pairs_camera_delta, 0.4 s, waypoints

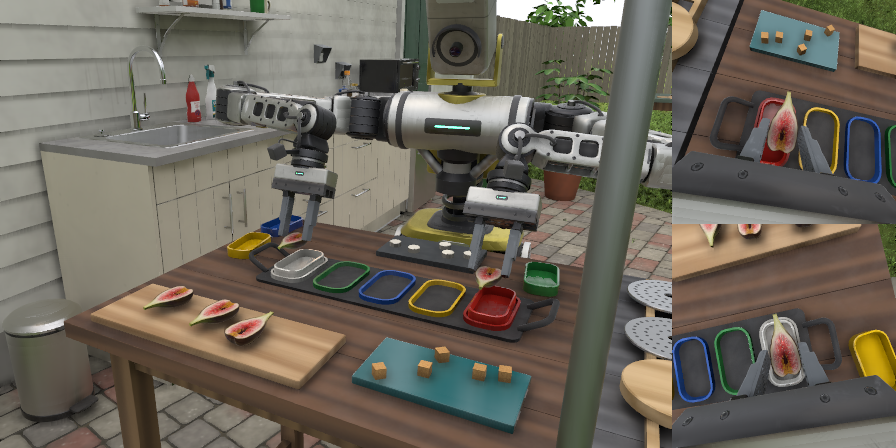R -75 15 1006, -18 98 -3, -88 -15 44, 40. L 241 66 847, -27 94 -22, -88 -15 46, 40. Base. Camera 407, 0 -95 -31

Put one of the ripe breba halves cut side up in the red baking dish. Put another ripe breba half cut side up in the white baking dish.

R: position x=+14 y=+3 z=+10 rotation rx=+0.2 ry=+0.5 rz=-0.1 grip=-2 | L: position x=+16 y=+5 z=+9 rotation rx=+0.5 ry=-0.3 rz=-0.7 grip=-2
